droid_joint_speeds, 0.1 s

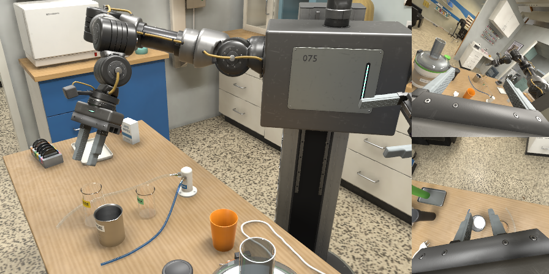R joints 11 101 1 129 -76 -14 -32, 420 -557 237, 50 -21 -84, -35 -94 3, 35. L joints 57 46 -40 141 -37 -9 -63, 420 50 364, 26 -96 -7, -88 -27 39, 110. Torso joints 666. Camera 1096 -141 665, -87 -17 -45, -19 98 -1

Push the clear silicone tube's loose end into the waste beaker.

[0.62, 0.52, -1.42, 0.11, 0.86, -0.12, -0.12, 0.68, -0.04, 0.03, 0.01, 0.01, 0.02, 0.02, -0.03, 0.00, 0.005]
